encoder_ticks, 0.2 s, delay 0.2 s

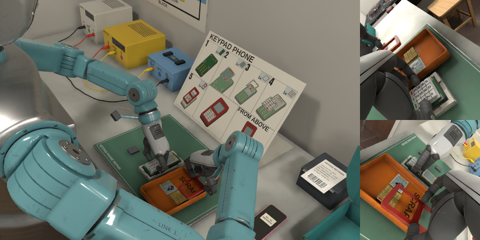R joints 47 40 -47 99 84 -76 -48, 435 -145 65, -4 0 -100, 0 100 0, 27, tips 16 18 107, 17 75 108, 6 45 63. L joints 63 28 -80 101 74 -57 -21, 388 2 35, -4 4 -100, -2 100 4, 19, tips 17 -23 107, 18 -68 108, 6 -45 62. Torso joints 323. Base. Camera -11 -621 789, 48 62 -62, 81 -59 4
2584,2499,1508,3173,3001,1179,1501,27,16,18,107,17,75,108,6,45,63,2759,2363,1141,3202,2886,1397,1811,19,17,-23,107,18,-68,108,6,-45,62,323,0,0,2048

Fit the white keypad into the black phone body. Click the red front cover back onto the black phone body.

2584,2499,1508,3172,3001,1179,1501,12,17,27,105,18,65,105,6,45,63,2754,2362,1139,3195,2884,1402,1803,19,17,-22,107,18,-69,108,6,-45,62,323,0,0,2048
